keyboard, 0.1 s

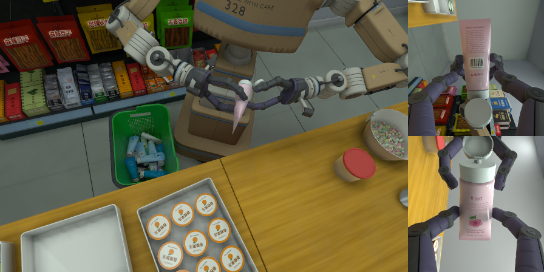R 149 485 356, 88 1 -48, 0 -100 -2, 42, tips 0 -30 146, 0 29 146. L 195 487 379, -96 1 -27, 0 -100 -1, 52, tips 0 35 146, 0 -34 147. Camera 1542, 11 88 46, 99 -12 0

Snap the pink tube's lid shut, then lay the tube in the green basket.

R> x15 L> d7 f8 w4 e2
